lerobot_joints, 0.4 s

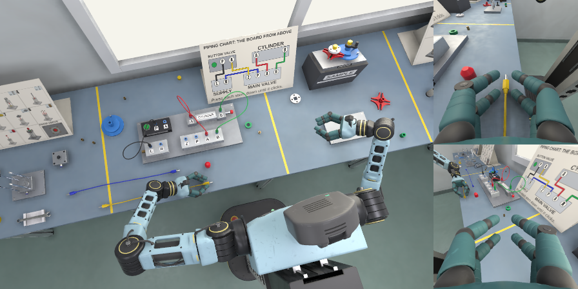R joints -3 24 31 129 91 -97 47, 399 -237 211, 40 79 -46, 89 -45 0, 18, tips 19 -17 131, 19 17 132, -19 17 131, -19 -17 131. L joints 28 90 -73 106 157 -56 -35, 308 256 27, 1 -89 -45, -100 -1 0, 18, tips 19 17 131, 19 -17 131, -19 -17 131, -19 17 131. Torso joints 672. Base. Camera 112 247 1302, 27 -7 -96, -22 -97 0
{"right_j1.pos": -3.0, "right_j2.pos": 24.4, "right_j3.pos": 31.1, "right_j4.pos": 128.9, "right_j5.pos": 90.6, "right_j6.pos": -97.2, "right_j7.pos": 47.1, "right_grip.pos": 16, "right_thumb_x.pos": 18.6, "right_thumb_y.pos": -17.2, "right_thumb_z.pos": 131.2, "right_index_x.pos": 18.6, "right_index_y.pos": 16.9, "right_index_z.pos": 131.5, "right_middle_x.pos": -18.6, "right_middle_y.pos": 17.3, "right_middle_z.pos": 131.2, "right_ring_x.pos": -18.6, "right_ring_y.pos": -17.4, "right_ring_z.pos": 131.0, "left_j1.pos": 28.2, "left_j2.pos": 89.6, "left_j3.pos": -73.0, "left_j4.pos": 105.9, "left_j5.pos": 157.5, "left_j6.pos": -55.7, "left_j7.pos": -34.7, "left_grip.pos": 16, "left_thumb_x.pos": 18.6, "left_thumb_y.pos": 16.8, "left_thumb_z.pos": 130.9, "left_index_x.pos": 18.6, "left_index_y.pos": -17.0, "left_index_z.pos": 131.1, "left_middle_x.pos": -18.6, "left_middle_y.pos": -17.2, "left_middle_z.pos": 130.8, "left_ring_x.pos": -18.6, "left_ring_y.pos": 17.1, "left_ring_z.pos": 131.0, "t1.pos": 672.4, "forward.pos": 0.0, "left.pos": 0.0, "turn_left.pos": 0.0}

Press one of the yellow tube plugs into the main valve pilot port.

{"right_j1.pos": -2.9, "right_j2.pos": 24.4, "right_j3.pos": 31.0, "right_j4.pos": 128.8, "right_j5.pos": 90.6, "right_j6.pos": -97.2, "right_j7.pos": 47.1, "right_grip.pos": 16, "right_thumb_x.pos": 18.6, "right_thumb_y.pos": -17.4, "right_thumb_z.pos": 131.2, "right_index_x.pos": 18.6, "right_index_y.pos": 17.0, "right_index_z.pos": 131.5, "right_middle_x.pos": -18.6, "right_middle_y.pos": 17.2, "right_middle_z.pos": 131.2, "right_ring_x.pos": -18.6, "right_ring_y.pos": -18.4, "right_ring_z.pos": 130.9, "left_j1.pos": 28.2, "left_j2.pos": 89.6, "left_j3.pos": -72.9, "left_j4.pos": 105.8, "left_j5.pos": 157.3, "left_j6.pos": -55.5, "left_j7.pos": -34.5, "left_grip.pos": 4, "left_thumb_x.pos": 18.6, "left_thumb_y.pos": 9.5, "left_thumb_z.pos": 131.0, "left_index_x.pos": 18.6, "left_index_y.pos": -10.1, "left_index_z.pos": 131.1, "left_middle_x.pos": -18.6, "left_middle_y.pos": -11.7, "left_middle_z.pos": 130.9, "left_ring_x.pos": -18.6, "left_ring_y.pos": 10.8, "left_ring_z.pos": 131.1, "t1.pos": 672.2, "forward.pos": 0.0, "left.pos": 0.0, "turn_left.pos": 0.0}
